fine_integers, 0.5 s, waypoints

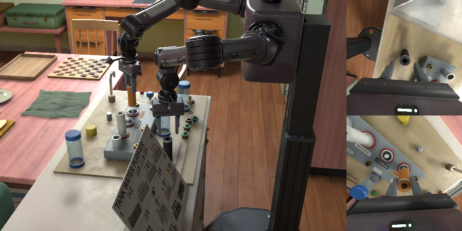R 595 -40 172, 0 0 -100, 71 -71 0, 34. L 391 235 144, 0 0 -100, 96 27 0, 53. Base. Camera 179 1505 922, 13 -86 -49, -99 -15 0
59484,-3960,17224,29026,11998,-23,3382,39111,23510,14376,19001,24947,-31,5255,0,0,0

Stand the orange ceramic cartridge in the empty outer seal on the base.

59518,-3966,16837,29022,11990,1,2798,39191,23505,14319,19030,24998,-66,5255,-2,-3,-1
